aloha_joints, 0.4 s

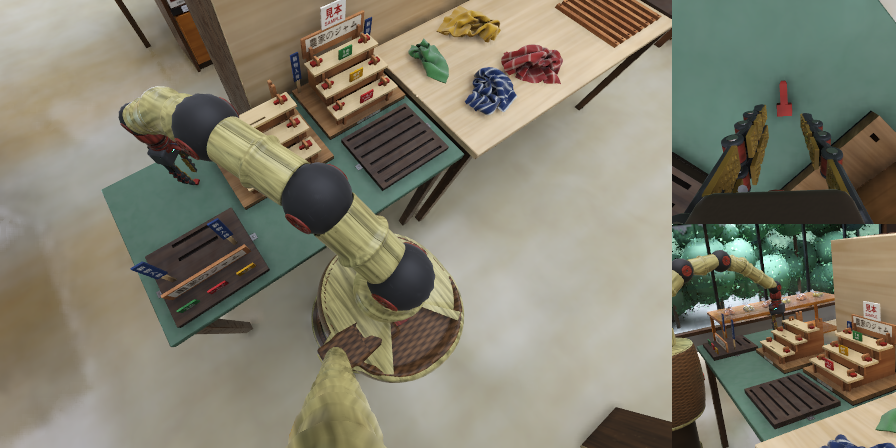R joints -22 55 20 50 0 55 -22, 753 293 42, 0 0 -100, 70 -71 0, 40. Torso joints 248. Base. Camera 28 164 910, 29 -21 -93, -57 -82 1
[-0.385, 0.955, 0.349, 0.868, -0.002, 0.966, -0.392, 0.30, 0.248, 0.000, 0.000, 0.000]

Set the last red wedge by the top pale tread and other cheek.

[-0.384, 0.972, 0.358, 0.864, 0.004, 0.937, -0.401, 0.30, 0.248, 0.000, 0.000, 0.000]
